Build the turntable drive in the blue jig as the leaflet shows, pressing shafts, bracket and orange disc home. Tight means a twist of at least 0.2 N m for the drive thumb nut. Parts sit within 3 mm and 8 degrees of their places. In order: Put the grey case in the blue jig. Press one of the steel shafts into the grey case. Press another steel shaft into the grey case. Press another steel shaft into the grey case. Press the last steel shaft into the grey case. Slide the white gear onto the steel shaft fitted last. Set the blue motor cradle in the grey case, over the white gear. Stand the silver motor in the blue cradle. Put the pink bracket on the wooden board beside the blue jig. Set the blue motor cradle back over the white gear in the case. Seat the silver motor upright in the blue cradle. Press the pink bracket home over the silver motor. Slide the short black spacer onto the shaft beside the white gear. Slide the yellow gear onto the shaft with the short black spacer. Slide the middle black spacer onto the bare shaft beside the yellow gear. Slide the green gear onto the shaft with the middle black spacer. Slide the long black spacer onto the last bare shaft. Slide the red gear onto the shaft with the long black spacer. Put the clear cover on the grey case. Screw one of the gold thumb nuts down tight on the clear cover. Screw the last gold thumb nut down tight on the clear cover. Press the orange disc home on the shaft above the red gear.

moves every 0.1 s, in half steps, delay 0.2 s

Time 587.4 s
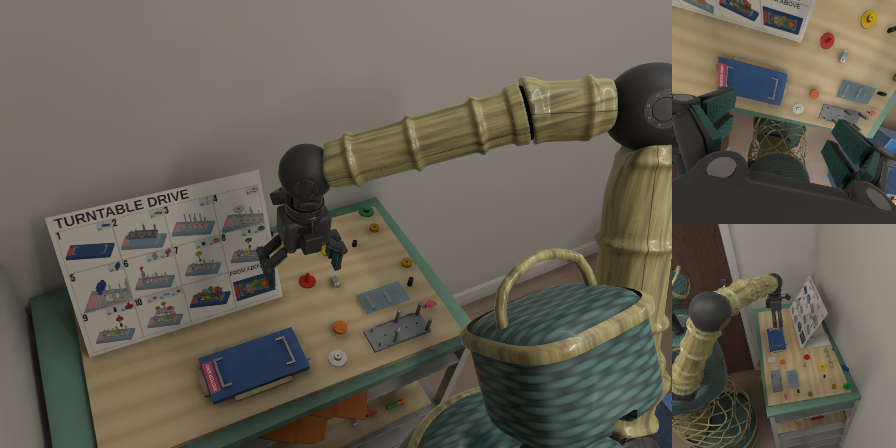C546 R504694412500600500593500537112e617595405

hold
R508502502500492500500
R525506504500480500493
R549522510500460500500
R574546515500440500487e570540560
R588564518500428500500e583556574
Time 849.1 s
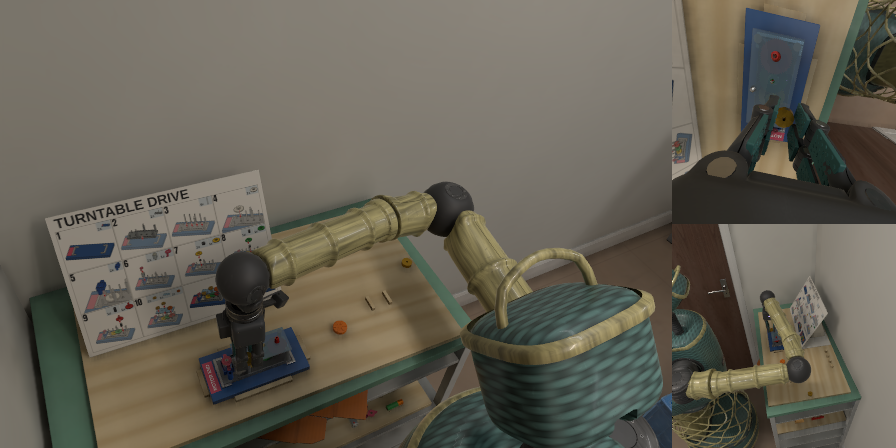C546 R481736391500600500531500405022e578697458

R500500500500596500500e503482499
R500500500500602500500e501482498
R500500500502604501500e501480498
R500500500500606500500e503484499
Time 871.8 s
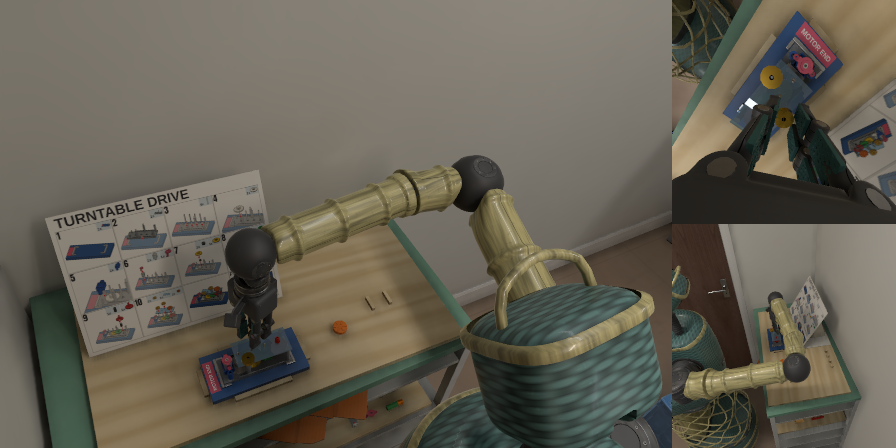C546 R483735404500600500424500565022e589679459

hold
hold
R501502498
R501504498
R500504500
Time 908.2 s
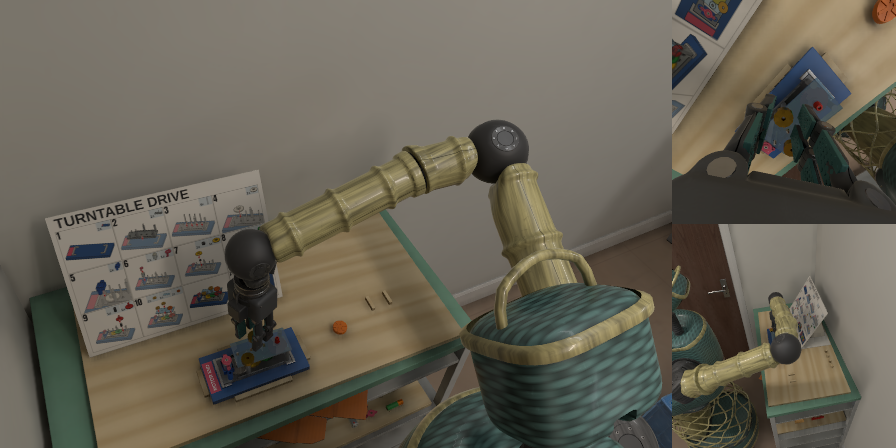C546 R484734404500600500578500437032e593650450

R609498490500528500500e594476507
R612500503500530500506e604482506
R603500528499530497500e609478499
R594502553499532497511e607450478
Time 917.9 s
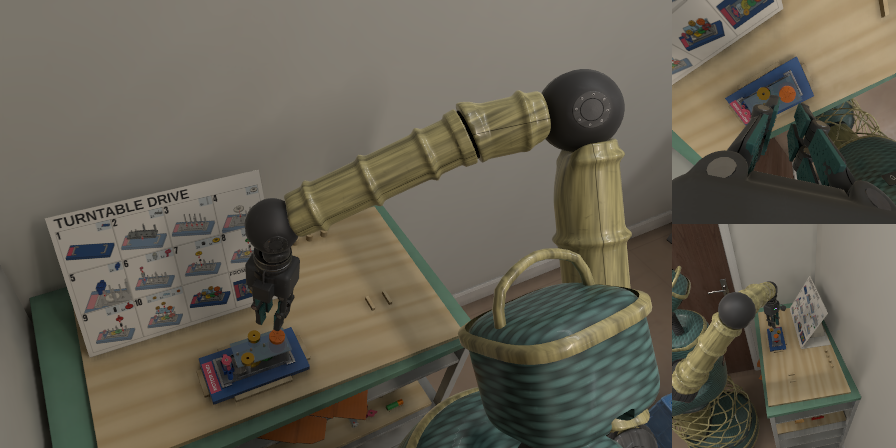C546 R492713400500600500594500466023e600605415

R499460502500500500536
R500452500e518494496
R501456498
R500476500
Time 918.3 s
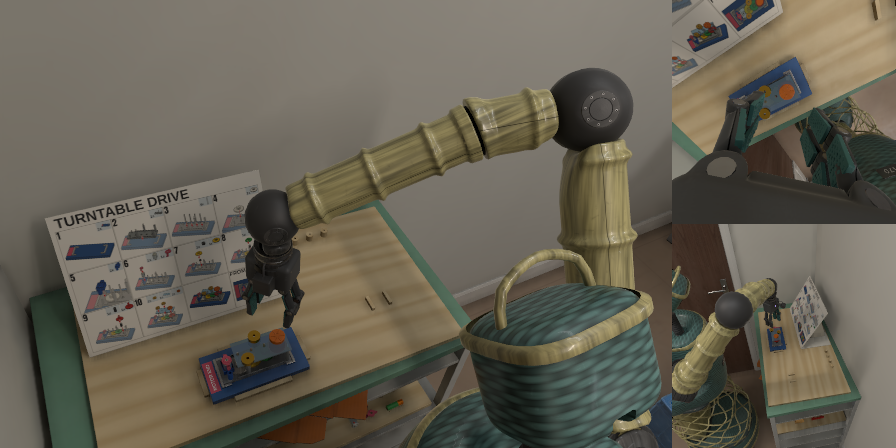C546 R492706400500600500594500466061e603603414

R498492499
hold
hold
hold
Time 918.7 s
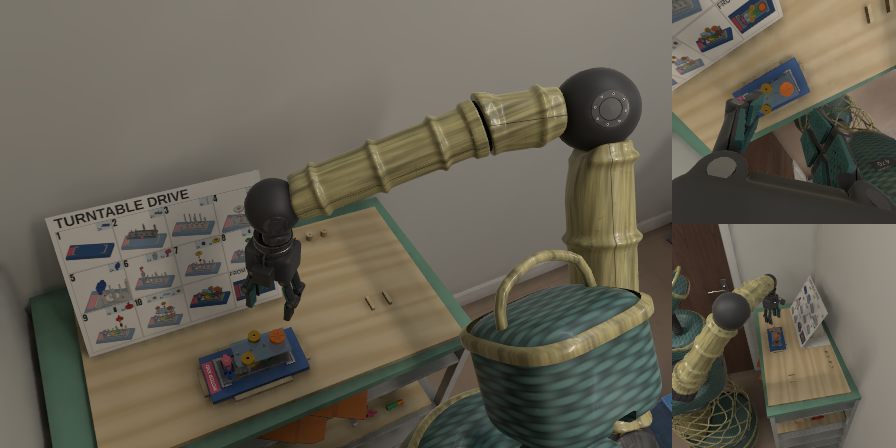C546 R492703401500600500594500466061e604603413

hold
hold
hold
hold
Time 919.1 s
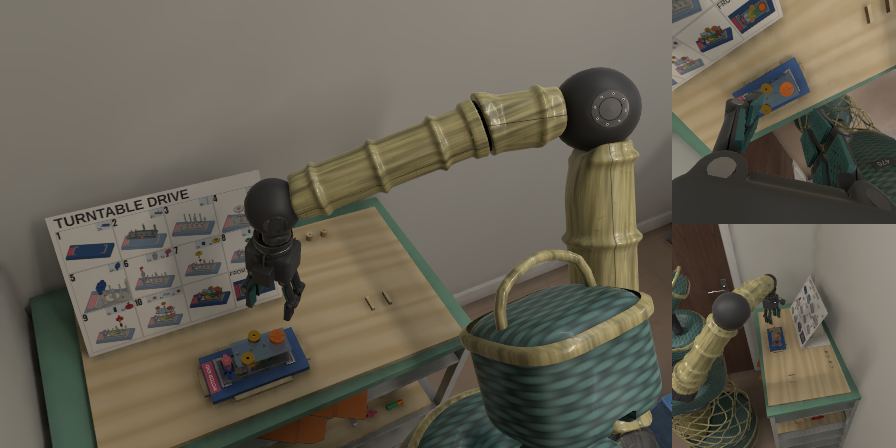C546 R492703401500600500594500466061e604603413

hold
hold
hold
hold
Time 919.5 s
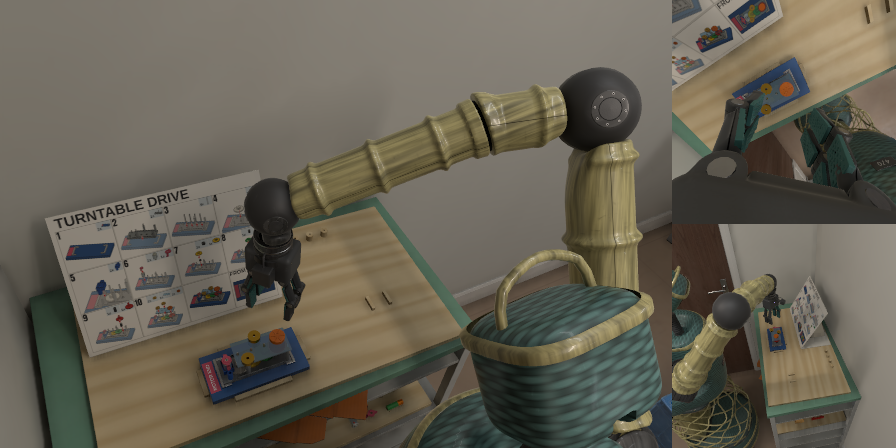C546 R492703401500600500594500466061e604603413

done
